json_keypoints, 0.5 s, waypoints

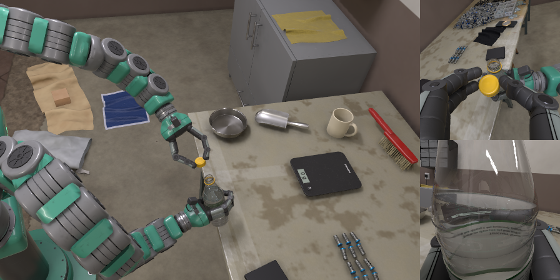R 724 -357 112, 98 10 15, 7 -98 16, 0, tips 0 -5 141, 12 6 143, -12 6 143. L 648 -288 245, 26 -84 -47, -93 -9 -35, 25, tips 0 21 146, 12 -19 146, -12 -23 147. Camera 344 -881 1078, 33 58 -75, 90 -43 6
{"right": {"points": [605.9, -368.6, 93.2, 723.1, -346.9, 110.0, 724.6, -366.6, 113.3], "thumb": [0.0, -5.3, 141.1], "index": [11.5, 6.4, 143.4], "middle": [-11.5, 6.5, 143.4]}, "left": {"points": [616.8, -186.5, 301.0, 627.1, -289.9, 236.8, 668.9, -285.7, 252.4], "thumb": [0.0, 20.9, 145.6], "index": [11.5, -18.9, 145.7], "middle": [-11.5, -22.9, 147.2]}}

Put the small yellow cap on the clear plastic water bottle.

{"right": {"points": [606.7, -368.5, 94.5, 724.1, -346.8, 110.6, 725.6, -366.5, 113.8], "thumb": [0.0, -1.2, 139.1], "index": [11.5, 4.3, 142.7], "middle": [-11.5, 4.3, 142.7]}, "left": {"points": [615.6, -225.9, 305.1, 633.1, -328.5, 243.5, 660.4, -325.7, 253.7], "thumb": [0.0, 17.7, 145.2], "index": [11.5, -18.4, 146.2], "middle": [-11.5, -18.9, 146.2]}}
